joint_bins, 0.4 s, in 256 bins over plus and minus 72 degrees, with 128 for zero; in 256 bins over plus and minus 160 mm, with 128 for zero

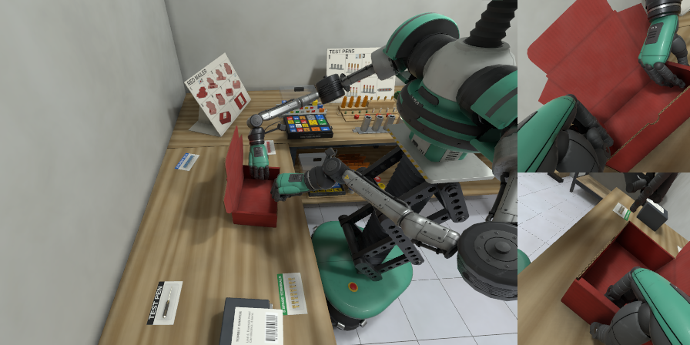R joints 50 23 -53 55 87 -74 -74, 510 -106 27, -10 1 -99, 0 100 1, 5, tips 15 29 124, 21 51 125, 3 48 125, -13 46 121, -27 49 109. L joints 61 52 -88 117 16 -52 69, 471 83 117, 20 -7 -98, -92 33 -21, 0, tips 21 -44 80, 17 -48 125, 6 -44 74, -10 -40 66, -22 -39 60. Torso joints 342. Base. Camera 565 583 713, -3 -72 -69, -100 5 -1

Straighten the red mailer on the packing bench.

127 129 128 130 128 128 129 0 128 128 128 128 128 128 128 128 128 128 128 128 128 128 128 128 128 128 128 128 128 128 0 128 128 128 128 128 128 128 128 128 128 128 128 128 128 128 128 128 128 128
